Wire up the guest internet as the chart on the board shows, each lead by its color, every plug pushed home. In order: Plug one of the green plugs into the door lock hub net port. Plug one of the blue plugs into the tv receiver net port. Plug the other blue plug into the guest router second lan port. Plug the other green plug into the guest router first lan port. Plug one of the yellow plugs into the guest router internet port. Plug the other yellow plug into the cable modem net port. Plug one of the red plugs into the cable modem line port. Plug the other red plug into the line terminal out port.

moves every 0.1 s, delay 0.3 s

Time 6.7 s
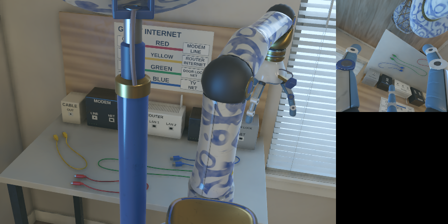C528 R571616474500600499401500516142t500418647i571541647m429541647e530568406

hold
B500502500
B501509500
B502518500
B503527500
B503535500
B504541500
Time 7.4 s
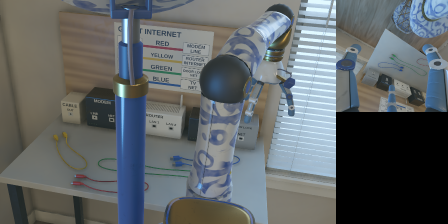C528 R567616475500600499401500516142t500418647i571541647m429541647e527568407

B505547500
B505551499
B505553499
B505553500
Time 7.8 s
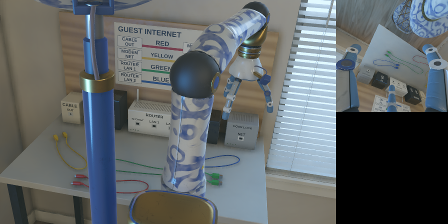C528 R551616479500600499401500516142t500418647i571541647m429541647e510568411

B505552500
B505549500
B504545500
B503539500
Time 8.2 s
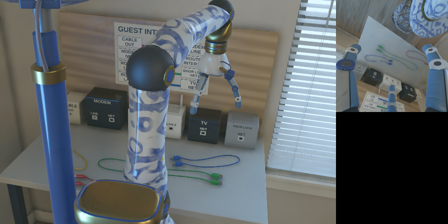C528 R529616485500600499401500516142t500418647i571541647m429541647e488568417

B503531500
B503523500
B502514500
hold
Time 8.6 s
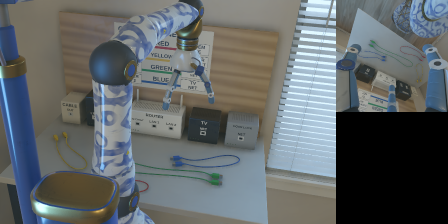C528 R512616489500600499401500516142t500418647i571541647m429541647e472568421

hold
hold
hold
hold
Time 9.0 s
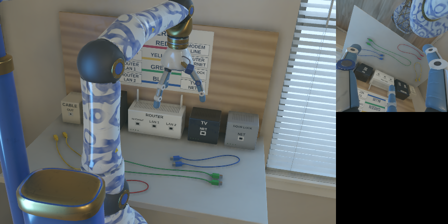C528 R509616490500600499401500516142t500418647i571541647m429541647e469568422

hold
R500505504501503500500t500504500i497498500m503498500
R501512509501506500500t500509500i492495500m508495500
R504522515502511500500t500512500i490494500m510494500
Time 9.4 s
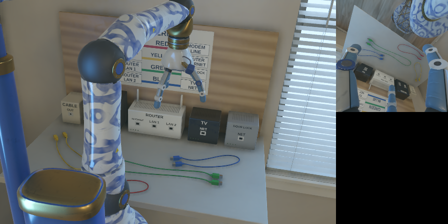C528 R509616490500600499401500516142t500418647i571541647m429541647e469568422

R508531520503516500500t500510500i491495500m509495500
R514540524505522500500t500507500i491495500m509495500
R520548526506526500500t500505500i491495500m509495500
R526552525506528499500t500505500i491495500m509495500
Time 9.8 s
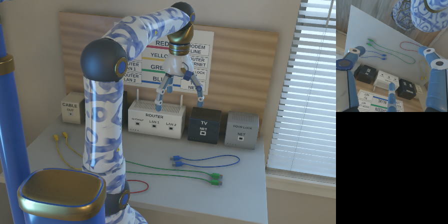C528 R511625496500600502405499531123t500431647i560534647m440534647e470568425

R530553522506529498500t500506500i491495500m509495500
R532553519506529497500t500507500i491495500m509495500
R532554518506529496500t500508500i491495500m509495500
R533554517506529496500t500508500i490494500m510494500
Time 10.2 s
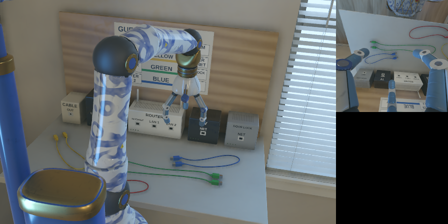C528 R521647507503600508424497565102t500438647i550529647m450529647e476569435

R534553515506529495500t500508500i490494500m510494500
R534553514505529495500t500508500i490494500m510494500
R532552513504529494500t500508500i489494500m511494500
R529550512504527494500t500511500i489494500m511494500
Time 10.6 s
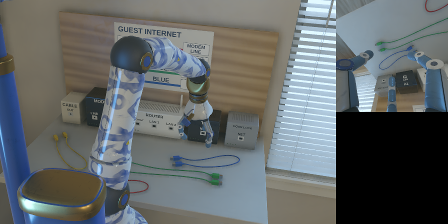C528 R536670514512599512458494591078t500448647i538522647m462522647e484573448

R525546510503525494500t500512499i489494499m511494499
R519538507503521495500t500513499i494497499m505497499
R514529505502516496500t500513500i496498500m504498500
R508519502501510497500t500506500i499499500m501499500
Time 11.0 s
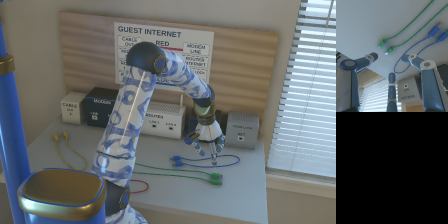C528 R548691519523597509496492600050t500460647i526515647m474515647e490582465

R504512502501506498500t500505498i489494496m511493496
Rt500502500i499499500m501499500
Rt500504499i496498498m504498498
Rt500512497i489493495m511494495
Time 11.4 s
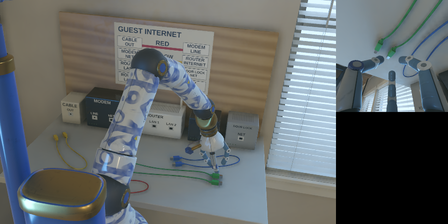C528 R552701520529596506513490599035t500471646i520512646m479512646e490588473

Rt500502501i503502501m497502501
R500500500t500498502
R499502500
R498504500
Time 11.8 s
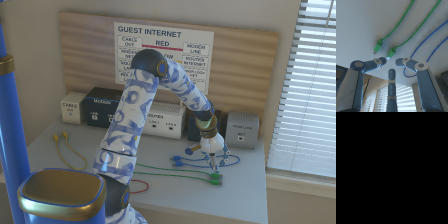C528 R553701520529596506513490599017t500480644i513507643m487508643e490588473

R497505501
R497505501500501500500
R498504501
R498504500
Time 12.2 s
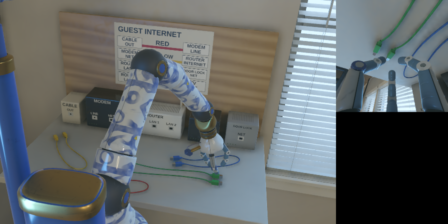C528 R552702521529596506513490599033t500475647i521512646m479512646e490589474

R498504500
R498505501
R498505501
R498505500500501501500
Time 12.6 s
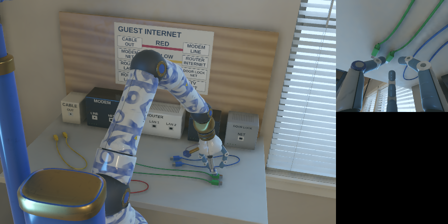C528 R551704521529596506514490598033t500475647i521513646m479512646e490590475

R499504500
R500505500500500500500
R500505500
R500505500
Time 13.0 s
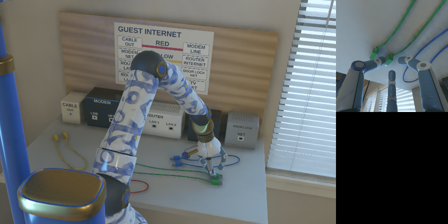C528 R550706521528596505515490598033t500475647i521513646m479512646e490591476

R501504500
R502503500
R502503499
R502503499
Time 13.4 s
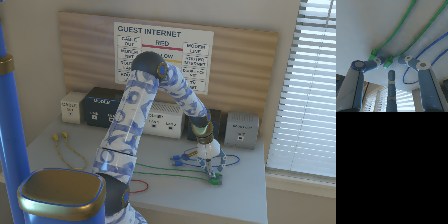C528 R550708521529596505515490598033t500475647i521513646m479512646e491592477

R502503500
R500500500i501500501
hold
Ri502500501
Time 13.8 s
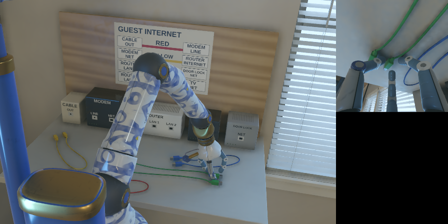C528 R551709521529596506515490598033t500475647i520512646m479512646e492592477

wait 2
Ri503500501
hold
R500502500
R500503500t500504500i499498501m502499501
Rt500506500i497498501m504498501
Ri497498501m504498500
Rt500506500i497497501m505497500
Rt500505500i497497501m505497500
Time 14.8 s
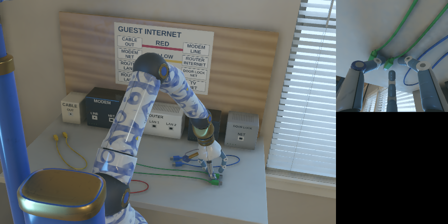C528 R551709521529596506515490598030t500477647i519512646m479512647e491592477

Rt500505500i497497501m505497500
Rt500501500i496497500m501499499
R500500500t500502500i500499500m502498499
R500497500t500513494i487491492m516490491
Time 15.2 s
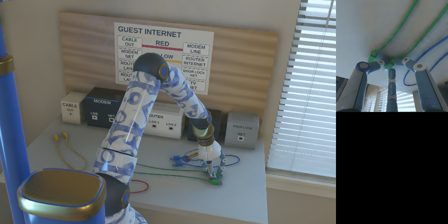C528 R551710521528596506515490598018t500484647i514509647m484509647e492592477

R500491500t500522487i475484481m528483481
R501484500t500522487
R501479500t500521488i481486485m518486486
R500478500i481486486m516486487
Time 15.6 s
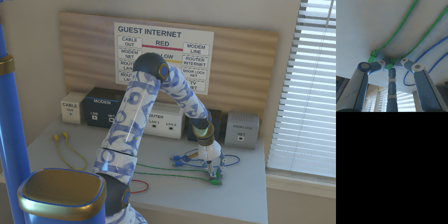C528 R551709521529596505515490598011t500485647i510508646m490508645e491592477

R500481500
R500486500
R500492500
hold
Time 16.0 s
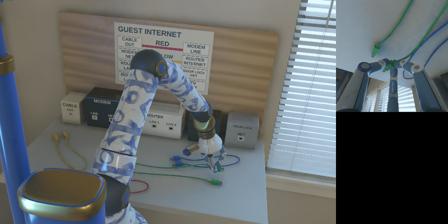C528 R551700521529596506515490598007t500485647i508508645m495508643e489588473

hold
hold
hold
hold
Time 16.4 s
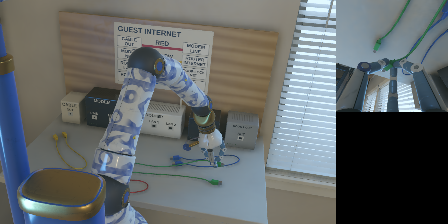C528 R551698521529596505515490598007t500485647i508508645m495508643e489587472

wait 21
R501498500498497500500
R502495501495494501500
R503492503491490502500
R505491505487486502500
R508490507484481502500t500522488i480485485m517485486
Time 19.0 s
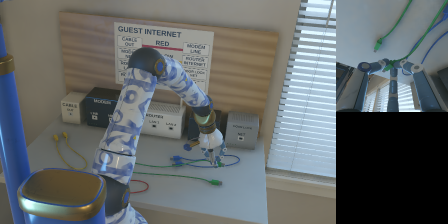C528 R551697521528596504511493599007t500485647i508508644m495508643e489587472

R509490508481478501500
R511491509480477500500t500524486i478483482m520484483
R511494511480476499500t500527483i475482478m522482479
R511496511480476497500t500528482i474481476m523481478
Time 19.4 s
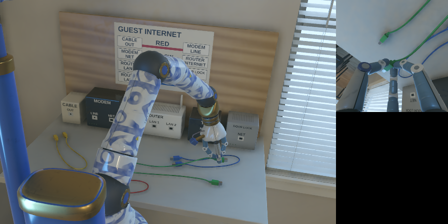C528 R554692523526596489484516598007t500485647i507508644m495508643e493592476

R511496511480476496500i474481477
R511497511480476494500
R512499512480476493500
R512499512481476492500
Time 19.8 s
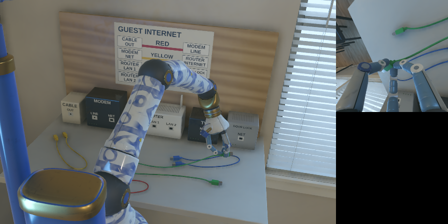C528 R559690527536589472453543577007t500485647i507508644m495508643e494601484

R512500512482477491500
R512500512482476489500
R512501513483476488500
R512502513484476487500
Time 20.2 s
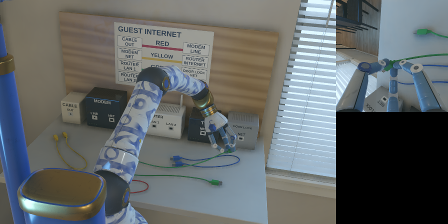C528 R565689532555575464438566542006t500485647i507508644m495508643e492609491

R512503513485476486500
R511503513486475485500
R511504513486475485500
R512505514487476484500
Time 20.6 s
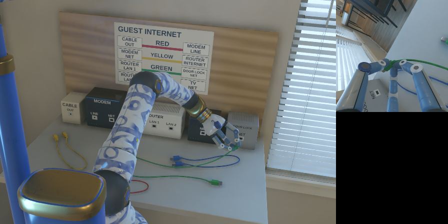C528 R572689538579555472443582502006t500485647i506507644m495508643e485614496

R512506515489476483500
R512507517490476482500
R511509517491476483500
R510510516493479485500
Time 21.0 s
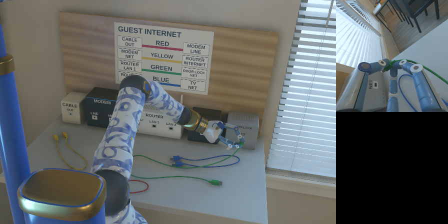C528 R577690545595531494469590469006t500485647i506507644m495508643e476620500

R508508514495483487500
R506506510497488491500
R504505506499492494500
R502503503t500525484i477483480m521483481
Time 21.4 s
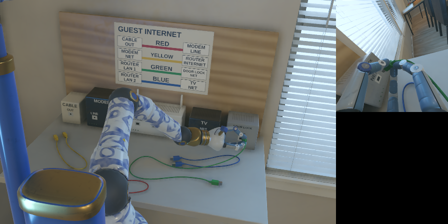C528 R582692553597510521501588453006t500485647i506507644m495508643e469635505

R500501501t500520489i483486487m515486488
R500500499500500500500
hold
R500500500m516486487
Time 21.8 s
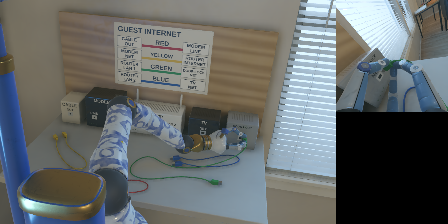C528 R583694555596505527509588452006t500485647i506508644m495508643e468640506

R499502502
R499503503
R499503503
R499503504
R499503504
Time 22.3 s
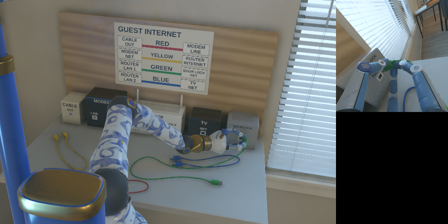C528 R582694556596505527509587452007t500485647i506508644m495508643e468640506

R499503504
R499503504
R499504504499500499500
R499504504
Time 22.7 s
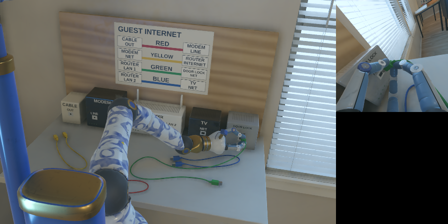C528 R582696557596505527509587452007t500485647i506508644m495508643e469642506

R499503504
R499503503
R498504504
R498504504
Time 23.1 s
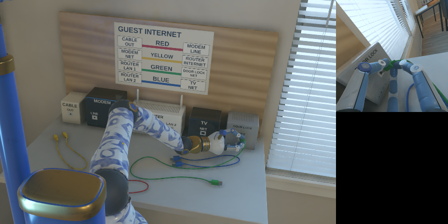C528 R582697559596505527510587452007t500485647i506508644m495508643e469643507

R499503504
R500502503
R501501502
R501501502
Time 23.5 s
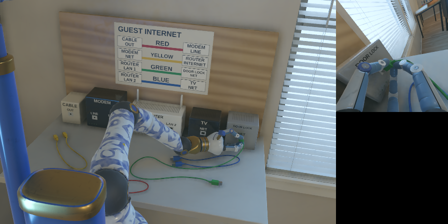C528 R581699561596505527510587452007t500485647i506508644m495508643e470645507

R502501502
R502501502
R502501502
R500500500t500522488i481485485m517485486
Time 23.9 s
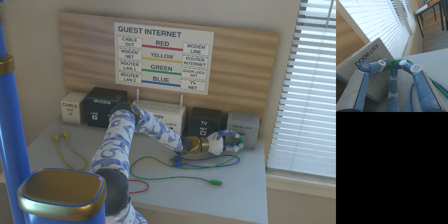C528 R581700562596505527510587452007t500485647i506508644m495508643e471646507

Rt500523486i480484483m518484484
hold
hold
hold
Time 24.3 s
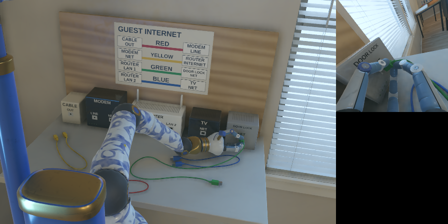C528 R582700562596505527510587452007t500485647i506508644m495508643e471646507

hold
R501498500t500521488i483486486m516486487
R502497500
R503496500
R503497500
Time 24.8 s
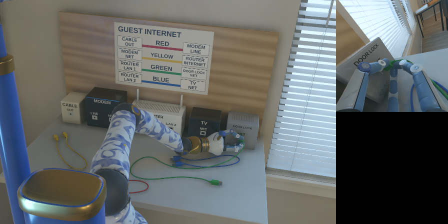C528 R582700562596505527510587452006t500485647i506507644m495508643e471646507

R502498501
hold
Rt500522488i481485485m517485486
Rt500524486i478484482m520483483
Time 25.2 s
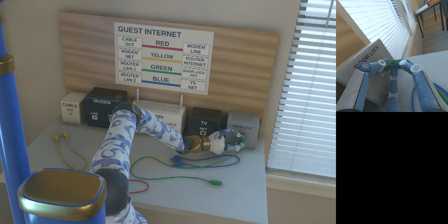C528 R583699562596505527510587451007t500485647i507507644m495508643e472645507

Rt500527483i475482478m522482479
Rt500528483i474482477m523481478
Rt500526485i477483480m521482481
R500500501502500500500t500521488i482486485m516485486
R500500502503501501500t500518491i485488489m513487490
R499501502505501502500t500516492i487489491m510488492
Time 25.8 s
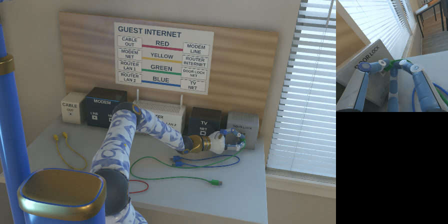C528 R583698562596505527510587451006t500486647i507508644m496508643e472645507

R499502502508500502500t500514493i489490493m508489494
R497503502509500503500t500514493i490491493m507490494
R496503503510500504500t500513494i491492494m506491495
R495504504511500505500t500512494i492492494m505491495
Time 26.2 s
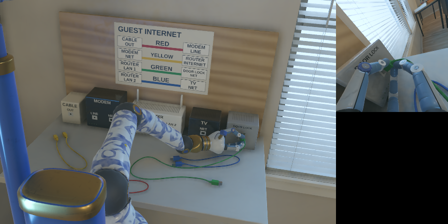C528 R583699563596505527507590458007t500485647i507507645m496508643e472646507

R495505504511500506500i492492495m505492496
R495505504510500506500m504492496
R495504505509499505500i492493495
R496503505t500511495m504492496
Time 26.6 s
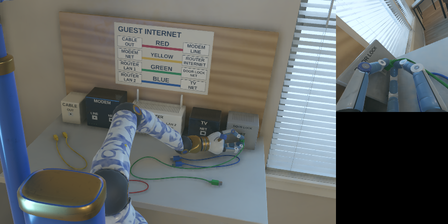C528 R582700563596507527501596472008t500485647i508508645m496508644e472645507

R497502504502499502500
hold
hold
Ri493493496
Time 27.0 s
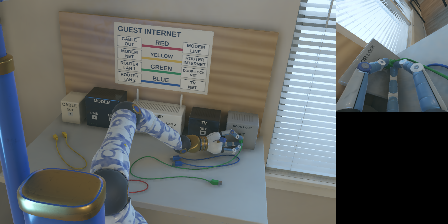C528 R580701564596509528496598481008t500484647i508508645m495508644e472645507

Rt500514493i490491493m507491494
R499501504500499500500t500522488i480486485m517485486
R499501506500498500500t500529482i473481477m524481478
R498501507500497500500i472481476m524481478
R497502509500497500500t500529482m523481478
R497502510
R497502511
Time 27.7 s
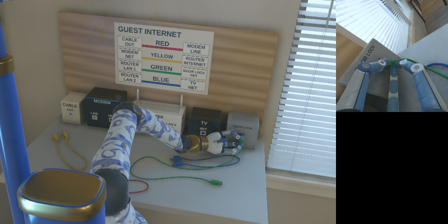C528 R581701564595509528496598481007t500485647i508508645m497508643e472645507

R497502510
R497501509
hold
hold
